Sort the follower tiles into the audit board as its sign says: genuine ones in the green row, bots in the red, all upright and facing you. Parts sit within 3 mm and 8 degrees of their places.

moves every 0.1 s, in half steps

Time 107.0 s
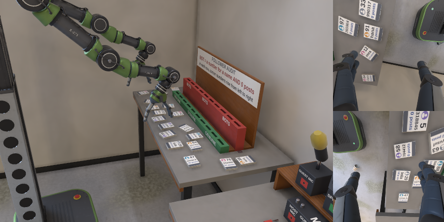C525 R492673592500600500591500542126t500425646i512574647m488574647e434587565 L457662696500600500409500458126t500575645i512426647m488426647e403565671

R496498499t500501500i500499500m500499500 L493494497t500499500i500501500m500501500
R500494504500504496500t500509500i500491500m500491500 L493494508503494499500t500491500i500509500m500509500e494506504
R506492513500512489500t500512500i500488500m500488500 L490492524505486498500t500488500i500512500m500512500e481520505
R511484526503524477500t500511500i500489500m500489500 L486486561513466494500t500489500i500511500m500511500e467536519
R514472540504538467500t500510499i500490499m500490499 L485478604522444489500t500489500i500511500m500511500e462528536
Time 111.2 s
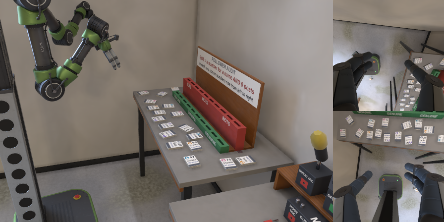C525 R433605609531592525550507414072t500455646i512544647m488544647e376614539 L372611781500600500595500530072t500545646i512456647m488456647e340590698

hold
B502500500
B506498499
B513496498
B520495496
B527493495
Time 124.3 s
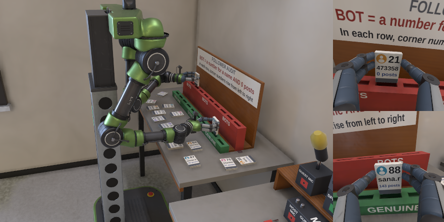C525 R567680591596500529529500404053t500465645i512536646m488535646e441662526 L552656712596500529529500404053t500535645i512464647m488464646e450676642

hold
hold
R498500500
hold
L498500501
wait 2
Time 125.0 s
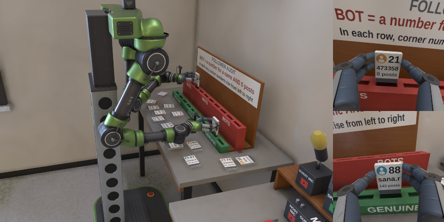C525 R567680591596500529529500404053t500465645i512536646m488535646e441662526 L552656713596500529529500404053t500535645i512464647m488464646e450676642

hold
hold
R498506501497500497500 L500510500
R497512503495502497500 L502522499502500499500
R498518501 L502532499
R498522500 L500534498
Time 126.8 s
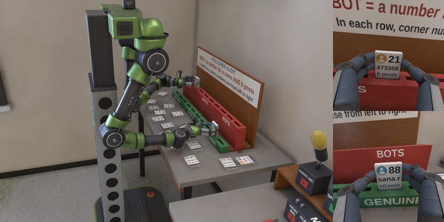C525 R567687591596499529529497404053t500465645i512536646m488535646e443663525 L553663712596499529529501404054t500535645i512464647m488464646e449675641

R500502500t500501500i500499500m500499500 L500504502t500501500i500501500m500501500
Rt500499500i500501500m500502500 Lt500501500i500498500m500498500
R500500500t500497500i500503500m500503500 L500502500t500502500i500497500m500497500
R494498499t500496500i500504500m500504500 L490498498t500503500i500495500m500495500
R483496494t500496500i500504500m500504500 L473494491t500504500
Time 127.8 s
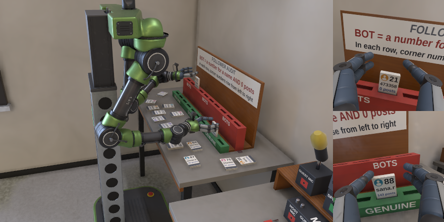C525 R567676586598496520520506402065t500458645i512541647m488541647e440660523 L547644713590485541541493409065t500541645i512459647m488460647e446675636

R579420447526534496500 L517328473468478447500
R588428437523536497500 L530336454452488443500
R590440429523538497500 L541352432438498442500
R588448419523540499500 L555382411424508448500
R584458410521540499500 L567416395415518459500
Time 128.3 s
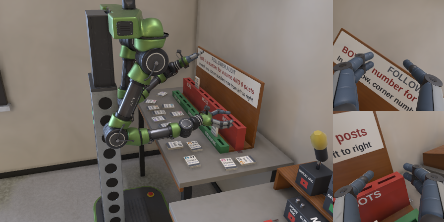C525 R584664572600494494496521402065t500458645i512541647m488541647e446665530 L555614702579473555535447423065t500542645i512459647m488460647e441674639

R578468402520540501500 L577456381408524471500
R570476394520540503500 L586490369407530485500
R563486388519542505500 L586516359408532496500
R554492381519542505500 L582534351413532503500
R544500379519542507500 L573546347419530511500
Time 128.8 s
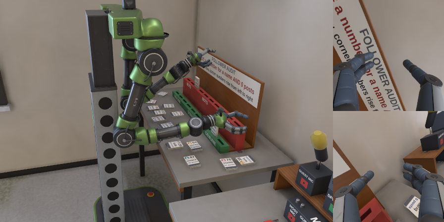C525 R598660550594499467469534411065t500458645i512541647m488541647e454670538 L572614676588500548519408465065t500542645i512459647m488460647e445676649

R535506375519542507500 L563558347424528516500
R525512372519540507500 L552568346431526522500
R517516372519540507500 L542576346438524528500
R509522372519540507500 L530582347444522534500
R501524372519540507500 L519586348450520537500
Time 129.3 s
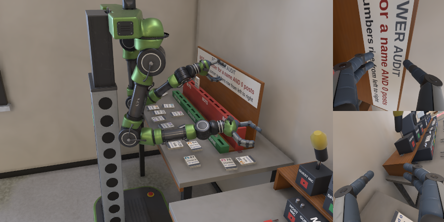C525 R602664525582509443445542428065t500458645i512541647m488541647e460672544 L582629645591532526532405505065t500542645i512459647m488460647e456676650

R492528372519540507500 L506590349455518542500
R486532375519540507500 L496592351458516543500
R479532375519540507500 L485596352464514547500
R472534378517538504500 L474598356467512550500
R468534379516538504500 L460598360471510552500
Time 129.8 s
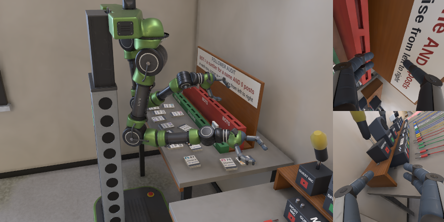C525 R599671499563521425427547451065t500458645i512541647m488541647e466674548 L580649615578563505560424524065t500542645i512459647m488460647e464675645

R464534380516538504500 L447600365474510553500
R459534381516540504500 L435600373480508555500
R455534384516538504500 L425602378484506558500
R453532383514538501500 L414602388490504559500
R450532385512538501500 L404604398493502562500
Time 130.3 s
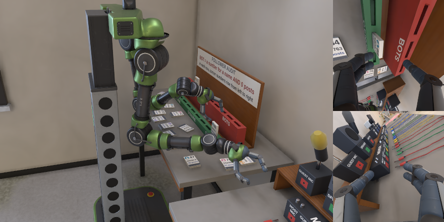C525 R591679475542531414416549477065t500458645i512541647m488541647e472675550 L566670590549587493585455529065t500542645i512459647m488460647e469674638

R450530387510536500500 L393606414497498563500
R447528390510536502500 L384608428502494566500
R452524404508530502500 L387606449509490564500
R459518422506524501500 L400600471512488559500
R470514445504518501500 L425582488511490546500
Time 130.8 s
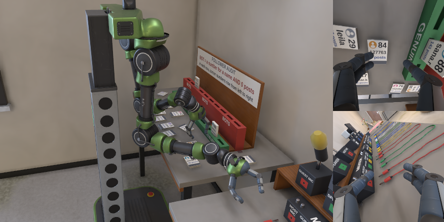C525 R581684455523536410413549498065t500458645i512541647m488541647e478676549 L545692578509600498594492533065t500542645i512459647m488460647e471673632

R480506466 L453560497507494529500
R486502480502508500500 L477536501
R492500492 L491518502
hold
hold
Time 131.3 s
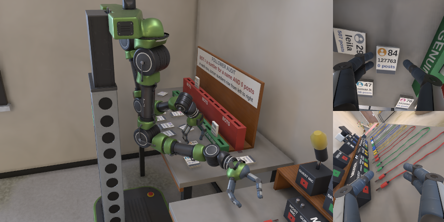C525 R579685452519537409413549502065t500458645i512541647m488541647e480676549 L541698578500600500594500534065t500542645i512459647m488460647e471673632

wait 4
R497496503 L497498503
R497496505
hold
hold
hold
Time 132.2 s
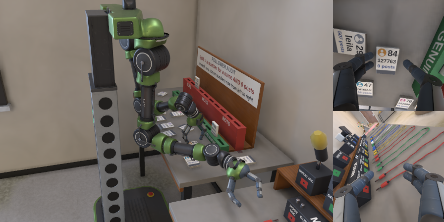C525 R579685452519537409413549502065t500458645i512541647m488541647e480676549 L540698578500600500594500534065t500542645i512459647m488460647e471673632

L493510502
L489522503
L489532503
L493532502
L495526503
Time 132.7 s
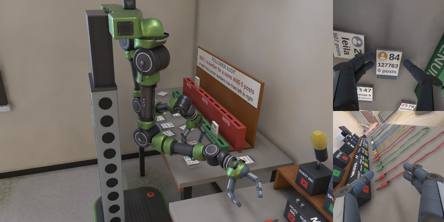C525 R579685452519537409413549502065t500458645i512541647m488541647e480676549 L539703578500600500594500535065t500542645i512459647m488460647e469674634

L498518501
L498510501
hold
hold
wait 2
L498498500t500495500i500505500m500505500
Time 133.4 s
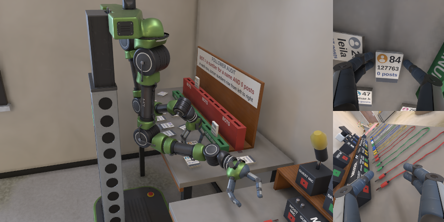C525 R579685452519537409413549502065t500458645i512541647m488541647e480676549 L539705578500600500594500534065t500542645i512459647m488460647e468674634

hold
Lt500495500i500505500m500505500
L498500500t500499500i500501500m500501500
Lt500494499i500505499m500504499
Lt500487498i500510499m500509499
L498498501t500482496i500513498m500513498
L498494501t500485497
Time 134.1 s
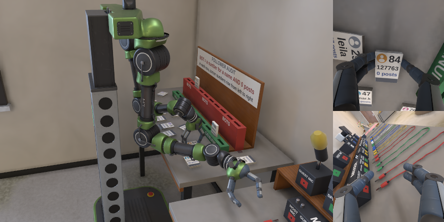C525 R579685452519537409413549502065t500458645i512541647m488541647e480676549 L539705578500600500594500534053t500535645i512465647m488465646e468674634

L499480504502502499500
L503460505505504497500t500488498m500511499
L518428509524518487500t500489498i500510498
L535402515545536478500t500490499i500509499m500509499
L551390519561550470500t500491499
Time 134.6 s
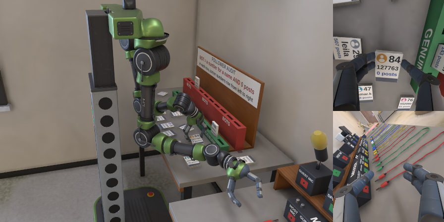C525 R579685452519537409413549502065t500458645i512541647m488541647e480676549 L543693580508599514597489522053t500535645i512465647m488465647e470673631

L556394522570556466500i500508499
L558404523573558462500m500508499
L558414525573558462500
L559420527575560463500t500491499
L561426527575560463500
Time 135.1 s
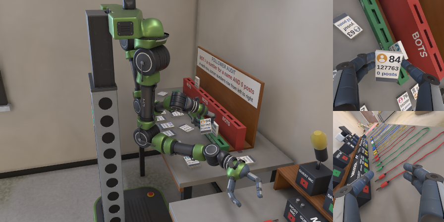C525 R579685452519537409413549502065t500458645i512541647m488541647e480676549 L556675585543576548590467472053t500536645i512465647m488465647e471672628

L563432530576560461500
L563436530574560460500
L566440533574560460500
L568444533573562462500i500507499m500507499
L574450535575562463500
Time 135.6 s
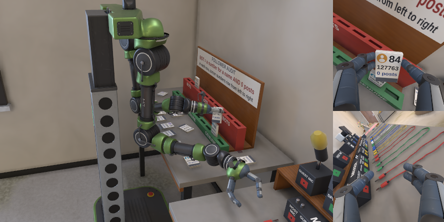C525 R579685452519537409413549502065t500458645i512541647m488541647e480676549 L571662591579533551559475423053t500536645i512465647m488465647e464675638

L579456538573560462500
L580468536564552466500
L574480535548542473500
L557492528530526481500
L538500520
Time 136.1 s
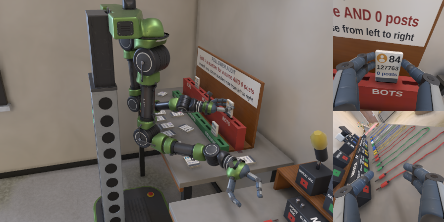C525 R579685452519537409413549502065t500458645i512541647m488541647e480676549 L586657597595502530530499405053t500536645i512465647m488465647e460676646

L520502511
L507502506
hold
hold
hold
L496504499
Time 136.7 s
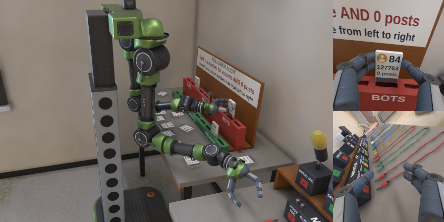C525 R579685452519537409413549502065t500458645i512541647m488541647e480676549 L588657598596500529529499404053t500536645i512465647m488465647e460676646

L493510496500502502500
L493514496
L494518499
L496522499
L498524501
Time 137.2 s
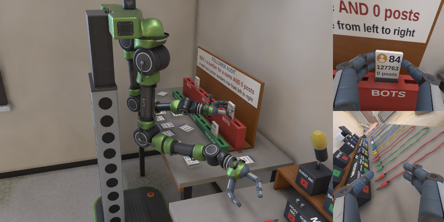C525 R579685452519537409413549502065t500458645i512541647m488541647e480676549 L588661597596501528528500404053t500536645i512465647m488465647e459676647

L498522501
L498518501
hold
hold
hold
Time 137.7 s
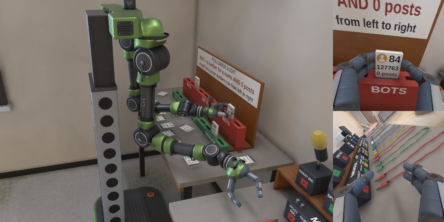C525 R579685452519537409413549502065t500458645i512541647m488541647e480676549 L588664597596501528528500404053t500535645i512465647m488465647e459676647

hold
L498502501t500494499i500505499m500506499
Lt500498500i500502500m500502500
Lt500501500i500499500m500499500
L496500501t500502500i500498500m500498500
L483498496t500503500i500497500m500497500
L466496487498498501500t500504500i500496500m500496500
L451502463485488509500t500504500i500496500m500496500
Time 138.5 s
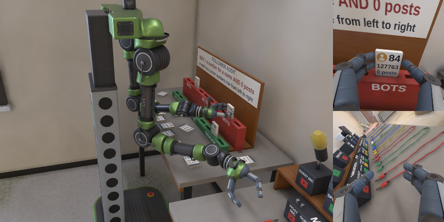C525 R579685452519537409413549502065t500458645i512541647m488541647e480676549 L586664597596501528528500404060t500539646i512462647m488462647e458676648

L447510440469474519500
L452518418452460529500
L463522406438450534500
L475526401431446539500
L483528401428444540500
